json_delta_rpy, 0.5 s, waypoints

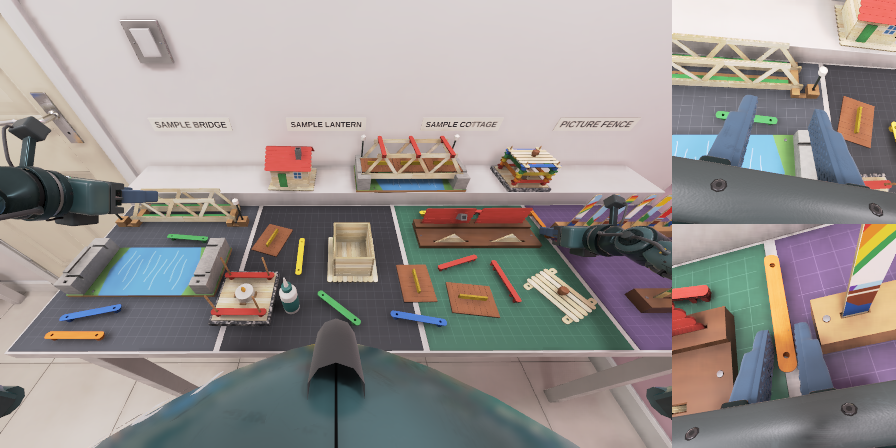R 560 -585 18, 77 -1 -64, -1 -100 1, 19. L 466 371 222, 76 -14 -63, -19 -98 0, 44. Base. Head 0 46. Camera 110 0 512, 69 0 -72, 0 -100 0

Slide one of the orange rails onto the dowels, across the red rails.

{"right": {"position": {"x": 0.1, "y": 4.0, "z": 3.3}, "grip": 0.07}, "left": {"position": {"x": -0.2, "y": -0.2, "z": 0.2}}, "base": {"forward": 0.1, "left": 0.3, "turn_left": 0.0}}
